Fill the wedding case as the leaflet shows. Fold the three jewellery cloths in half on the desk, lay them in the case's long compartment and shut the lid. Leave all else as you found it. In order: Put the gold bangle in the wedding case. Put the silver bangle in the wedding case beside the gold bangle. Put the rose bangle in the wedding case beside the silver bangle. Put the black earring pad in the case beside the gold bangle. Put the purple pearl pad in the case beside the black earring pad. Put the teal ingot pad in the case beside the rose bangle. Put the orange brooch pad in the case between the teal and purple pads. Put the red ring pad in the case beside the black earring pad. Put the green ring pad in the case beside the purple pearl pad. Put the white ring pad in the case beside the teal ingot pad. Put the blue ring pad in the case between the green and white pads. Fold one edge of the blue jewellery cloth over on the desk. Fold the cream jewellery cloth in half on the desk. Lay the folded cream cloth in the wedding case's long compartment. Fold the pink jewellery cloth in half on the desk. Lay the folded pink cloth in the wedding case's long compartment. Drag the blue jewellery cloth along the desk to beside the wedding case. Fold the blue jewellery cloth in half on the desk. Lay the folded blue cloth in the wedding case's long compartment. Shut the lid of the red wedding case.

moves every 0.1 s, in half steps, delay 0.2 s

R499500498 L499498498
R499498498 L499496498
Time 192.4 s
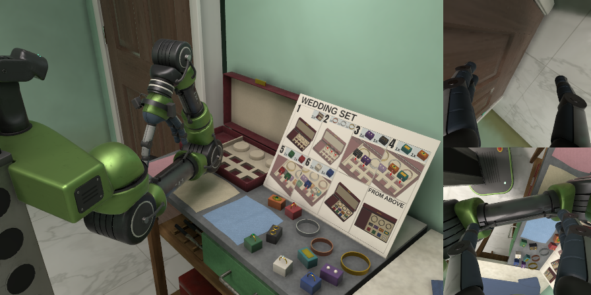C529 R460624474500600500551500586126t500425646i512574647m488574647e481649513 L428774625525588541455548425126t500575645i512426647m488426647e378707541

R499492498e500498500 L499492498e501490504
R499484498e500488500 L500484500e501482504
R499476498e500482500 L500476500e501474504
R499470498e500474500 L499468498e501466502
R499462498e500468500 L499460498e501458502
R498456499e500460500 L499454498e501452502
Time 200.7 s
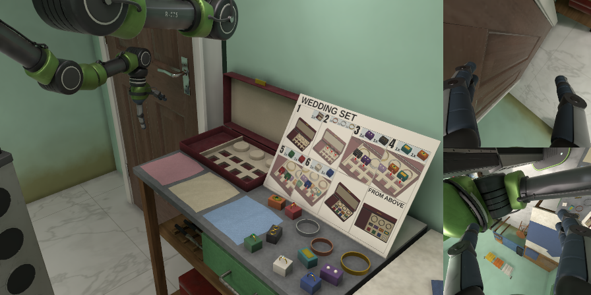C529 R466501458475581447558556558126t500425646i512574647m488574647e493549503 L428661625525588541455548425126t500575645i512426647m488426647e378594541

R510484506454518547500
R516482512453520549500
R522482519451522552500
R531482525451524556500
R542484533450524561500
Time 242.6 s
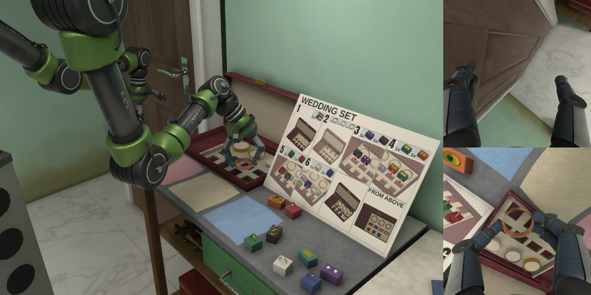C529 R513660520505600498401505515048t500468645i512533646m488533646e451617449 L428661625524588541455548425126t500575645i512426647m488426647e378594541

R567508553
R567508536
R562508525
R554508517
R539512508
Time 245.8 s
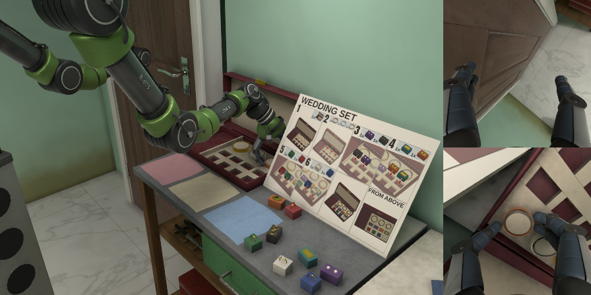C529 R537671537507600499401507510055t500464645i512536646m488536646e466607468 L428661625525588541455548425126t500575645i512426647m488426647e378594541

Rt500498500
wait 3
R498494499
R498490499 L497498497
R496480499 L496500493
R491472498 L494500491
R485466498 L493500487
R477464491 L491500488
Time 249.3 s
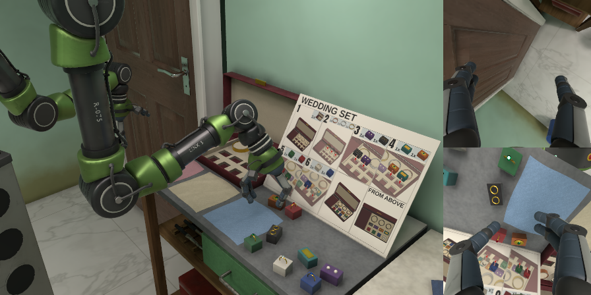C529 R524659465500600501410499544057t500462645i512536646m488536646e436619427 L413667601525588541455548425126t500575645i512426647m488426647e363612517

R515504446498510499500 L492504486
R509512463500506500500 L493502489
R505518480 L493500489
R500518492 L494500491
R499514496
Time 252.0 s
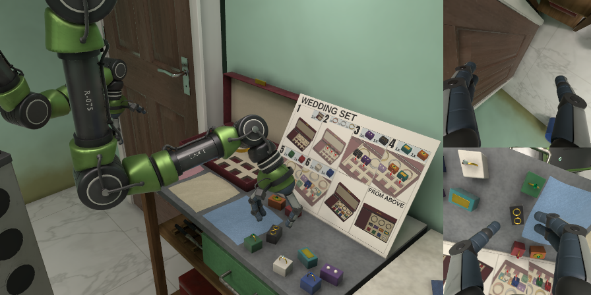C529 R528663452500600500414500551057t500462645i512536646m488536646e433613427 L411661597525588541455548425126t500575645i512426647m488426647e361608513

Re502450499 L499448498e501450502
Re502450501 L498448499e501450502
Re504450501 L498450499e501450502
Re505452503 L498454499e501452502
R499498498e505456503 L498458499e501456502
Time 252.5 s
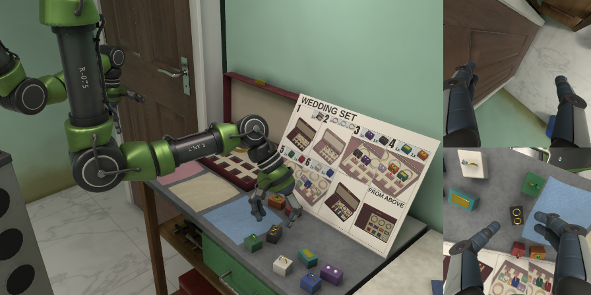C529 R528663452499600500414499551057t500462645i512536646m488536646e433603427 L411650597525588541455548425126t500575645i512426647m488426647e361598513

Re505464503 L499462498e501462502
Re504470501 L499470498e501470502
L499476498e501478502
L498484501e501486502
hold
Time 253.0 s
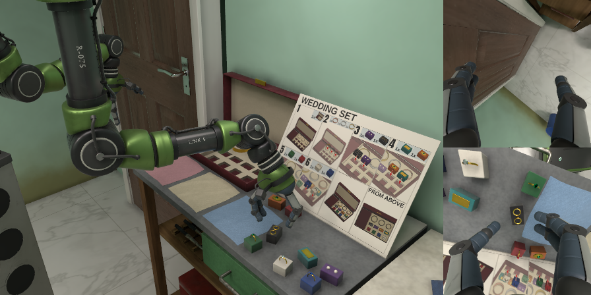C529 R528663452500600500414500551057t500462645i512536646m488536646e434594427 L411642597524588541455548425126t500575645i512426647m488426647e361588513

hold
hold
Rt500502500i500498500m500498500 L499498498
R498502499t500510500i500490500m500490500
R498508499t500503500i500498500m500498500
R498514499t500502500i500498500m500498500
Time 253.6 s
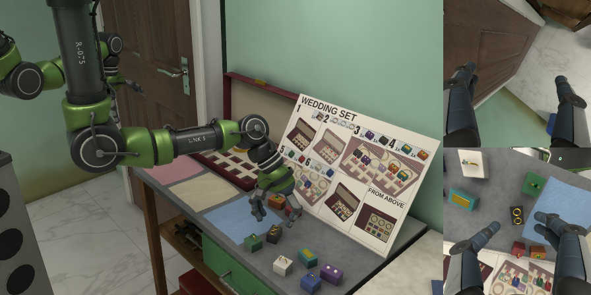C529 R528663452500600500414500551055t500464645i512535646m488535647e434592427 L411641597524588541455548425126t500575645i512426647m488426647e361587513

R499520498t500504500i500495500m500495500
R499526498i500495500m500495500
R500528500i500495500m500495500
R498528501t500503500
R498524501t500507499i500495499m500494499
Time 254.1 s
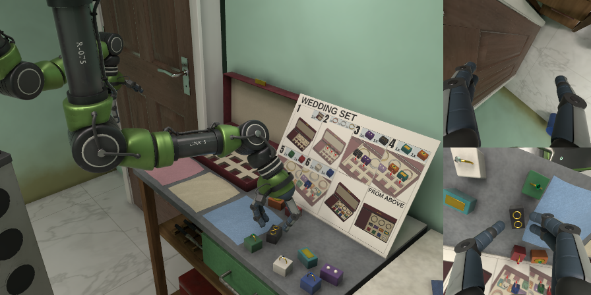C529 R528667452500600500414500550039t500471645i512528647m488528647e435592428 L411641597524588541455548425126t500575645i512426647m488426647e361587513

R499520498t500501500i500499500m500498500
R499514498i500501500m500501500
R499508498t500497501
hold
hold
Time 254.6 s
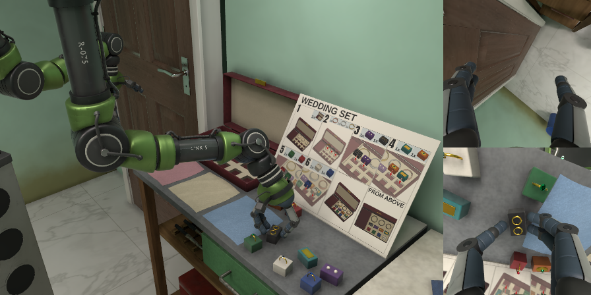C529 R528672452500600500414500551034t500474645i512525646m488525646e436592428 L411641597524588541455548425126t500575645i512426647m488426647e361587513

hold
Rt500505500i500496500m500496500
Rm500495500
Rt500505500i500496500
Rt500505500i500496500m500495500
Rt500505500i500496500m500495500
Rt500501500i500495500m500501500
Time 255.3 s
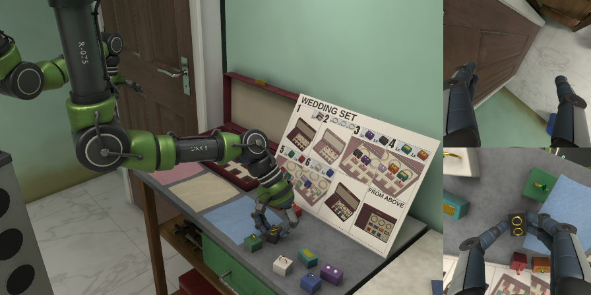C529 R528673452500600500414500551028t500477646i512523646m488522646e436592428 L411641597524588541455548425126t500575645i512426647m488426647e361587513

Rt500504498i500498499m500497499
Rt500509497i500495498m500494498
Rt500512495i500493497m500491497
Rt500511496
Ri500492497m500491497
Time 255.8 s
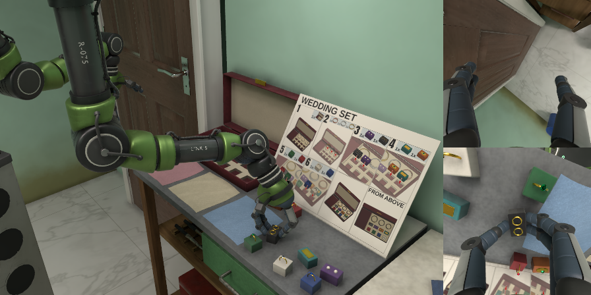C529 R528673452500600500414500551024t500480645i512521646m488521647e436592428 L411641597524588541455548425126t500575645i512426647m488426647e361587513

Ri500491498
hold
hold
R498496499
R498490499
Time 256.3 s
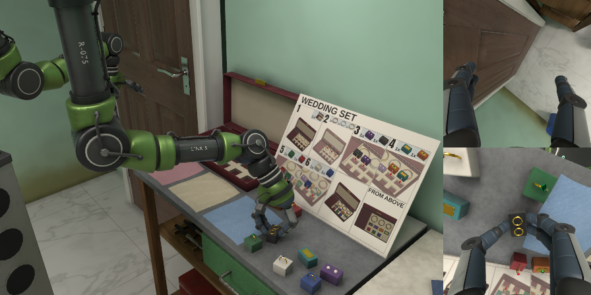C529 R528673452500600500414500551023t500481645i512521647m488521646e436592428 L411641597524588541455548425126t500575645i512426647m488426647e361587513

R498480499
R500470500500498500500
R500460500500496500500
R498452501500496500500
R496446507500494500500
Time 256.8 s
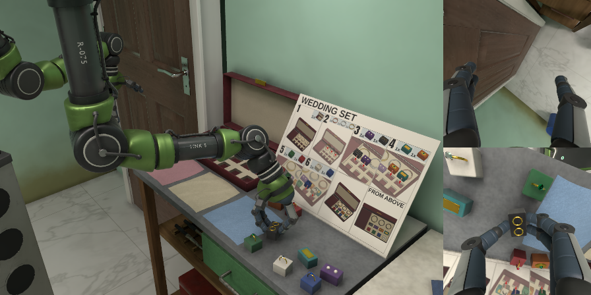C529 R528669452500600500413500550023t500481645i512521647m488521646e436592428 L411641597524588541455548425126t500575645i512426647m488426647e361587513

R490446519500490500500
R484458541500482500500
R477472562500474500500
R472484582500468500500
R468490593500464500500
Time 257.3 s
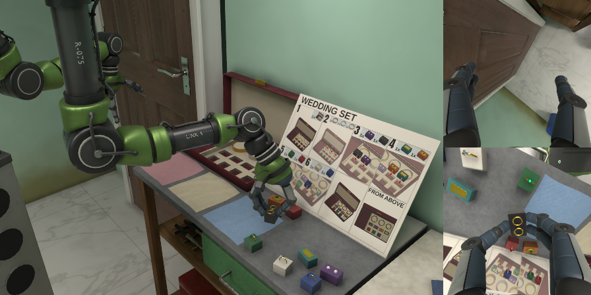C529 R526659457500600500409500543023t500481645i512521647m488521646e433592426 L411641597524588541455548425126t500575645i512426647m488426647e361587513

R466494598500464500500
R464496600502462501500
R464498600502464501500
R464498600502464501500
R464496600502464499500
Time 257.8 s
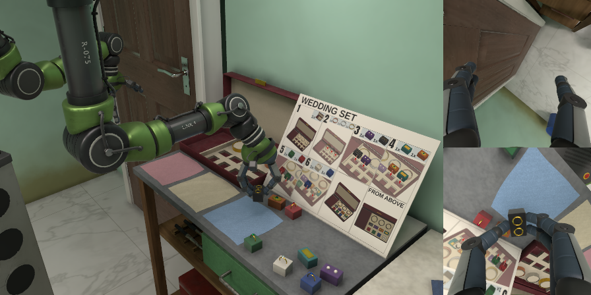C529 R519657478500600499401500516023t500481645i512521647m488521646e435592426 L411641597524588541455548425126t500575645i512426647m488426647e361587513

R464496600502462499500
R464496600502462499500
R466496600501464502500
R468498599501466502500t500509498i500491497m500490497
R470498601502468501500
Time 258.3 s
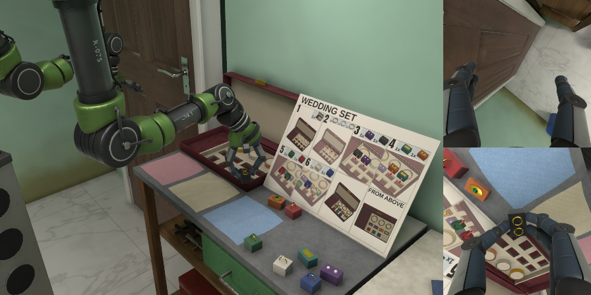C529 R511657501501600499401501488023t500481645i512521647m488521646e440592430 L411641597524588541455548425126t500575645i512426647m488426647e361587513

R473500602502470501500
R475500604502474499500
R477500603502474499500
R479500603502474499500
R479502603501474502500
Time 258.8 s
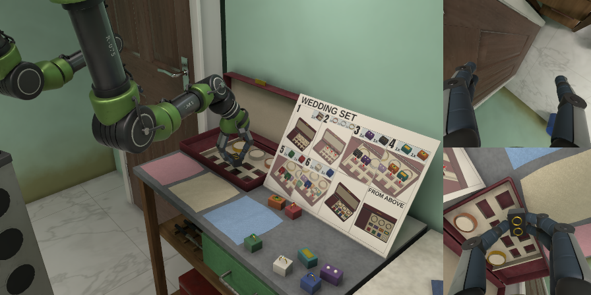C529 R505657524500600499406500465023t500480646i512520646m488520646e446591441 L411641597524588541455548425126t500575645i512426647m488426647e361587513

R479502603501474502500
R479500603500476500500
R480500596502476499500
R481504586502478499500
R485512568502482499500
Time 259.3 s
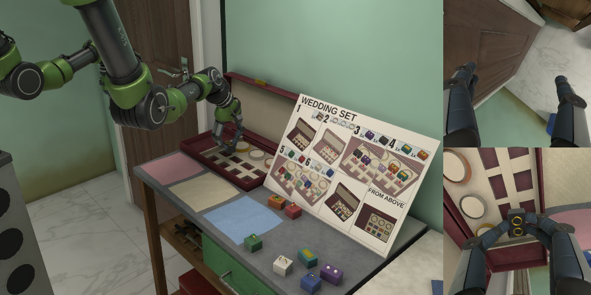C529 R501658547500600499415499448023t500480646i512520646m488520646e452587458 L411641597524588541455548425126t500575645i512426647m488426647e361587513

R489522546502488499500
R494532524
R496536509
R498534501
R500524500
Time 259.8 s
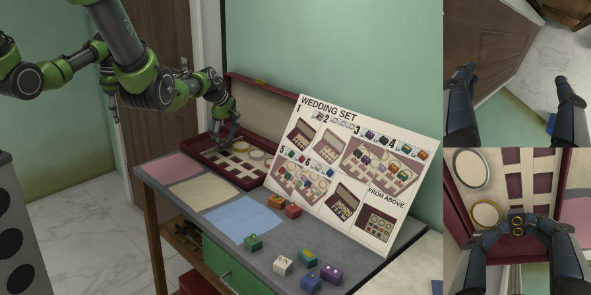C529 R498663560500600499421500439023t500480646i512520646m488520646e455581471 L411641597525588541455548425126t500575645i512426647m488426647e361587513

R499516498
hold
R499502498
hold
hold
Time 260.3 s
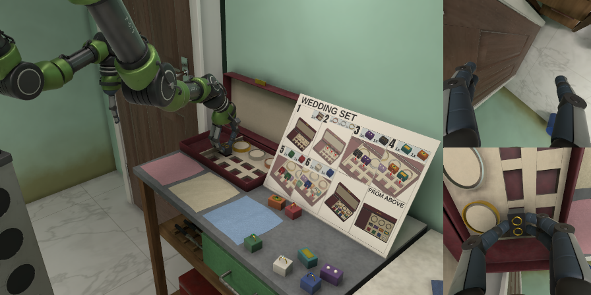C529 R498667560500600500421500439023t500480646i512520646m488520646e456580473 L411641597525588541455548425126t500575645i512426647m488426647e361587513

hold
R499500498
R499502498
R499506498
R499510498
R499512496
R499512498
